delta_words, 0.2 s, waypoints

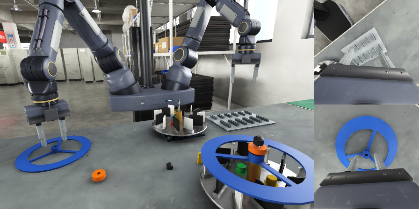R -341 252 501, 0 100 0, 72 0 69, 46. L 391 124 783, 0 100 0, 93 0 -38, 77. Base. Camera 296, -1 28 96, 100 3 0

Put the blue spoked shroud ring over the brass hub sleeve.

R left 1 down 13 near 1 ccw 1 L right 0 tipaway 0 open 1 B500500500
